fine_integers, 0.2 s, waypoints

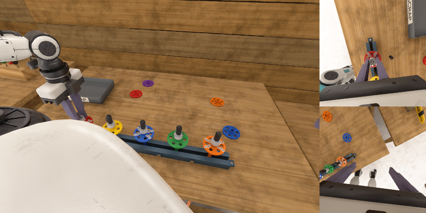R 503 -70 293, 0 0 -100, 0 -100 0, 128. L 151 536 123, 0 0 -100, 80 59 0, 25. Base. Head 49 42. Camera 125 63 514, 49 56 -67, 75 -66 0
50346,-6989,29262,-31412,1,-20,12800,15070,53560,12295,14157,28035,-71,2501,0,0,0,8545,7326

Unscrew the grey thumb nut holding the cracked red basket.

50344,-6980,29272,-31411,0,-21,12800,15067,53559,12295,6546,30704,-63,5,-1,-2,-4,8540,7325
